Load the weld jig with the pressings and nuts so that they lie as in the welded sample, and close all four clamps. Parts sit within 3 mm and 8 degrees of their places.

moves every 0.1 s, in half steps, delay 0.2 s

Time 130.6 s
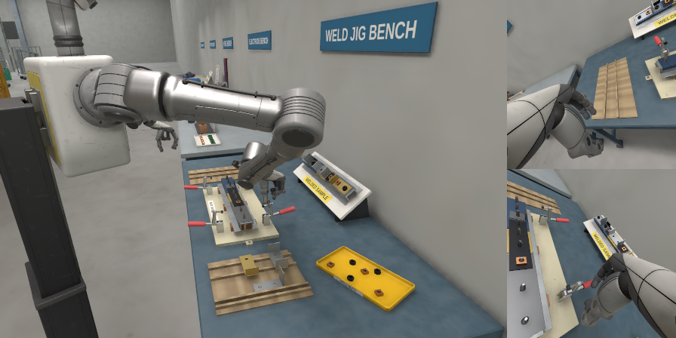C521 R513630511500600500563500578013t516530622i517572624m507547580r489543571e522535418 L389614636500600500428500430050t513482634i526417636m507416636r489456571e288541591

R576518438500558500500e494512481
R574520437500558500500e496510488
R576518438499560497500
R574518437499560497500
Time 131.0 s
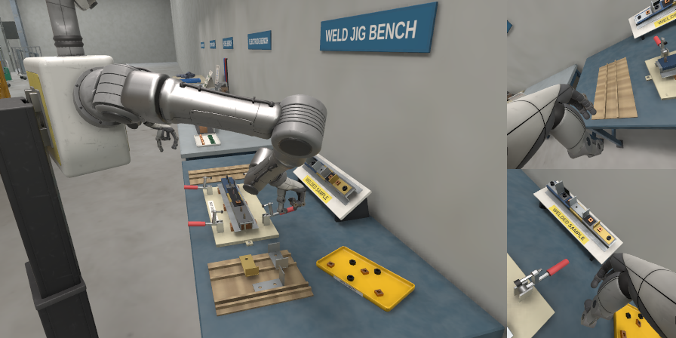C521 R528633499500600500589500545013t516530622i517572624m507547580r489543571e520538411 L389614635500600500428500430050t513482634i526417636m507416636r489456571e288541591

R576518438499560497500
R576518438498560499500e499510504
R576518438500558500500e500508511
R576518438501558498500e500508511
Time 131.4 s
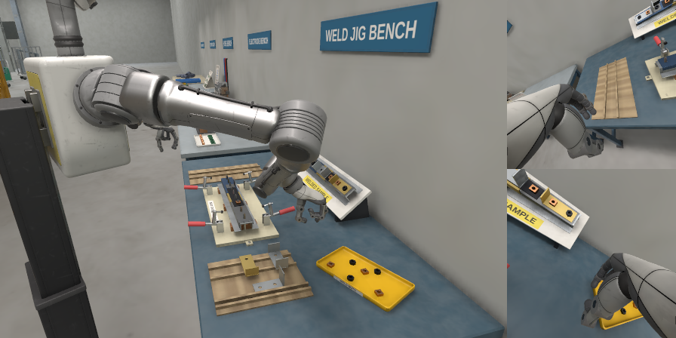C521 R544637486500600500600500503013t516530622i517572624m507547580r489543571e519540409 L389614635500600500428500430050t513482634i526417636m507416636r489456571e288541591

R574518437499560497500
R574516437498560499500
R573516439498558499500
R575518440498558499500
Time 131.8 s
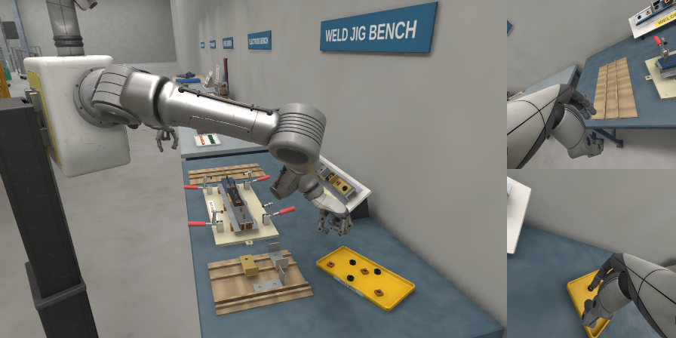C521 R560641473500600500592500461013t516530622i517572624m507547580r489543571e519541410 L389614635500600500428500430050t513482634i526417636m507416636r489456571e288541591

R575518440499560497500e499526542
R570518442501556498500e501528549
R561518450499548497500
R549520460498538499500
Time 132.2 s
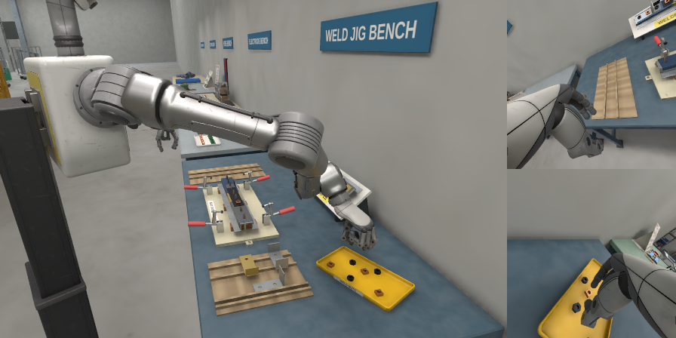C521 R576645460500600500568500426013t516530622i517572624m507547580r489543571e519546415 L389613635500600500428500430050t513482634i526417636m507416636r489456571e288541591

R531522473498526499500
R517518483499516497500
hold
hold
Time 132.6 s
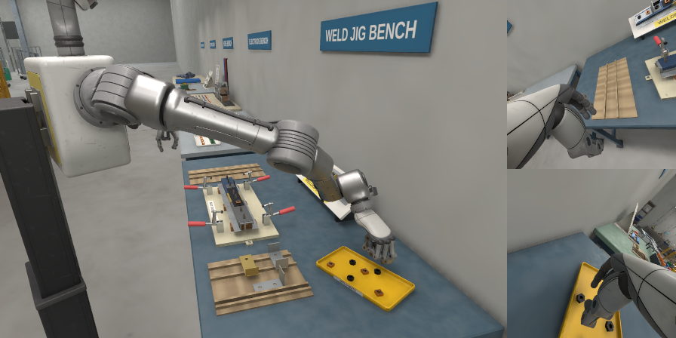C521 R587649452499600500544500410013t516530622i517572624m507547580r489543571e518552423 L389614635500600500428500430050t513482634i526417636m507416636r489456571e288541591

R498500499
R498500499500500500500
hold
hold
